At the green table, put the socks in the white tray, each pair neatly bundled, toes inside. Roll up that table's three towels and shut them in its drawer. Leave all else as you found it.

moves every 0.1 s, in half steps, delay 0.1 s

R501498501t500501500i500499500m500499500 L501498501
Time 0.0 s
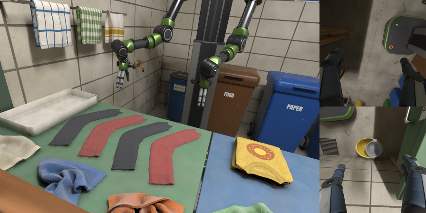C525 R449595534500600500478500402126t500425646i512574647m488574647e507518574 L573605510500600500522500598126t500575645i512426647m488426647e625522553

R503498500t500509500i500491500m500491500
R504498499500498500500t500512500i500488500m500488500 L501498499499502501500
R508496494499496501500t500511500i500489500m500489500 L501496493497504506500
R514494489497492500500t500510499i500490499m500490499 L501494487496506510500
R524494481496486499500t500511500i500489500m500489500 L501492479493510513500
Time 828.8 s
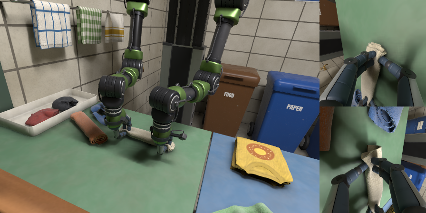C525 R471608417523578558529438573007t500480645i512504646m488504647e469558483 L514608398523579558471562427007t500523645i512500647m488498646e557558448

hold
hold
R499504498492500502500i500493497m500491496 L500502500493500504500i500507496m500507497
R497506495483500506500t500507498i500500499m500499498 L500504496483500506500t500493499i500499499m500499499
R496508488472500510500t500503499i500510500m500510499 L497506490472500510500t500496500i500487500m500488500
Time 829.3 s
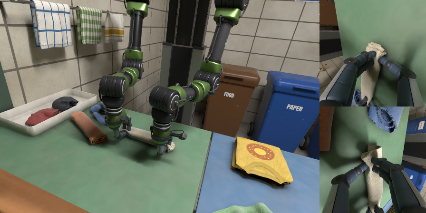C525 R471608416522580556529440574007t500480645i512504646m488504647e469559485 L514609397522580556470560426008t500523645i512499647m488498646e558559450

R494508485464500514500t500501500i500514500m500514499 L494506485464500514500t500497501i500483500m500484500
R492504480459500517500t500499500i500513500m500513499 L492502480461500516500i500484500m500486500
R491498478457500518500i500510500m500510500 L490496476459500517500i500487499m500489500
R492488480457500518500i500507500m500507500 L492488480457500518500m500493500
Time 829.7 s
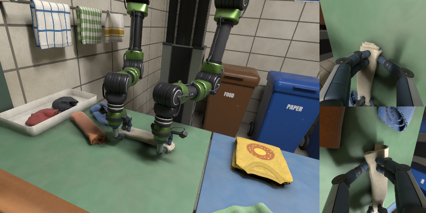C525 R469609413516590540533457584021t500480645i512518646m488518646e470561493 L513609394516590540466543416021t500520646i512482647m488481646e562561456

R494480485457500518500i500504500 L494480485456500516500i500495499
R496470493461500516500 L497470495461500516500i500498500
R500464500466500513500i500499500m500499499 L501464502466500513500i500501500m500502500
R501462506472500510500i500498500m500497500 L503462505472500512500i500504501m500503500
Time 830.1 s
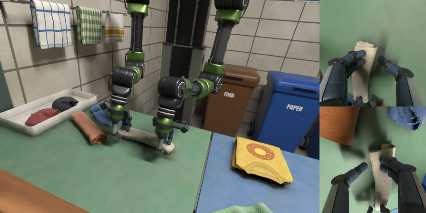C525 R468606410507598518536480591027t500480645i512523646m488524646e471562502 L512606391507598518464520409027t500520646i512476646m488476646e568562464

R503464510478500509500i500496500m500496500 L505464509478500509500i500505501m500504500
R498468519481500507500 L514470513481500507500
R496474527485500506500 L522474516483500506500m500503500
R491482531487500505500 L527482518487500505500
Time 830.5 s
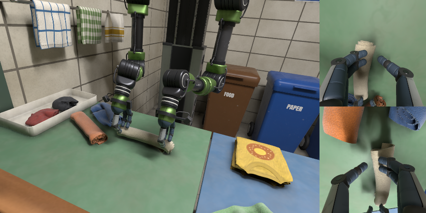C525 R468601411502600506537494593023t500479645i512520646m488520646e471562510 L513601392502600506463506407023t500520646i512480647m488480646e573562471

R492488529m500499500 L526488516490500503500m500501500
R493494522495500503500 L519494510
L510496506
hold
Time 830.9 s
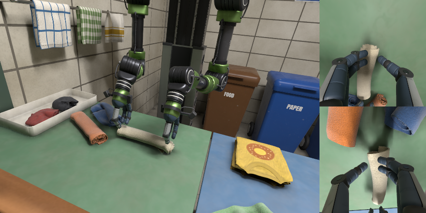C525 R467599416500600501537499593023t500479645i512519646m488519646e471562516 L516599394500600500463500407022t500520646i512481647m488481646e577562475

hold
hold
hold
B499500500
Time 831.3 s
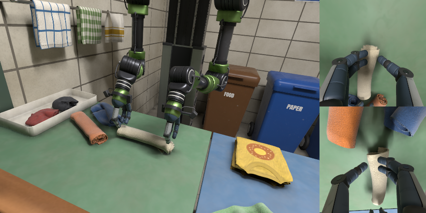C525 R466599416500600501537499593023t500479645i512519646m488519646e471562516 L517599394500600500463501407022t500520646i512481647m488481646e577562475

B491500500
B476500500
R503496505 B461499500
B449499500
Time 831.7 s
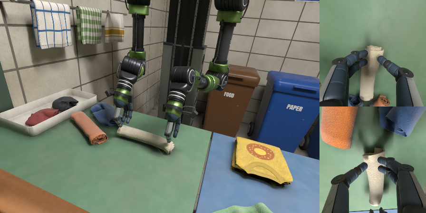C525 R469600423500600501537499593023t500479645i512519646m488519646e474562525 L519600401501600501463501407022t500520646i512481647m488481646e580562484

B443499501
B441500501
B446500501
B455500500
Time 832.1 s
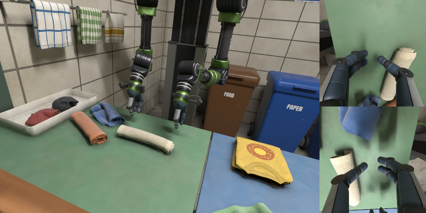C525 R479599447500600500537500593023t500479645i512519646m488519646e483562547 L529598426500600500463500407022t500520646i512481647m488481646e589562506

B468499500
B483499500
hold
hold
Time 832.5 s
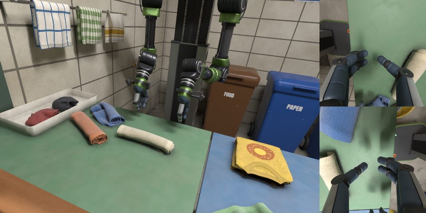C525 R482599456500600500537500593023t500479645i512519646m488519646e486562555 L532599434500600500463500407022t500520646i512481647m488481646e592562514

hold
hold
hold
Rt500499500i500502500m500502500 B500500500
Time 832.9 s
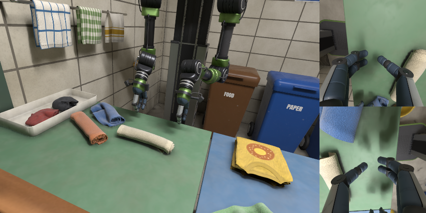C525 R482599454500600501537499593023t500479645i512519646m488519646e485562555 L532599433501600501463501407022t500520646i512481647m488481646e592562514

Rt500498500
R500500500500502500500 L499500498
R499500503497506499500
R500500509496510500500
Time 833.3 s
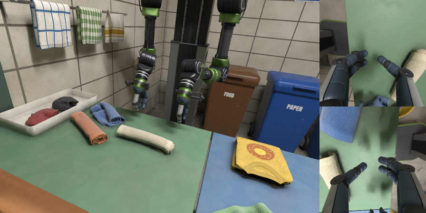C525 R482599454500600500538500593026t500478645i512521646m488521646e485562555 L532599433501600501463501407022t500520646i512481647m488481646e592562514

R502498517493516499500
R505498522490522498500
R503498528488530499500
R504498529486534498500
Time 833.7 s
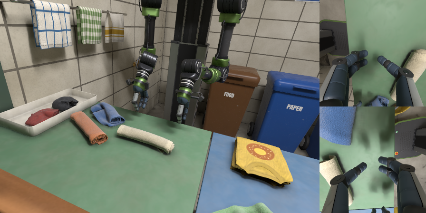C525 R482599457501600495548504588026t500478645i512521646m488521646e485562559 L532599433500600500463501407022t500520646i512481647m488481646e592562514

R505500536486540498500
R506500538486542498500
R507500539486544498500
R506500538486544498500
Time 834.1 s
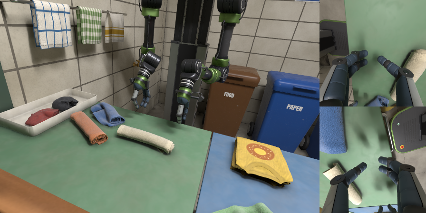C525 R483599463500599488566510574026t500478645i512521646m488521646e483561567 L532599433501600500463501407022t500520646i512481647m488481646e592562514

R506498538486544498500
R506500538487544497500
R506500538487544496500
R507500535487544496500
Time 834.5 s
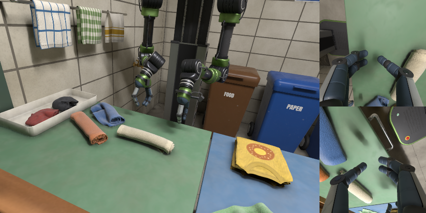C525 R483599468497598480583513555026t500478645i512521646m488521646e481560572 L532599433501600500463501407022t500520646i512481647m488481646e592562514

R508498534488544495500
R508500534488544495500
R509502536487544493500
R509506536486542491500
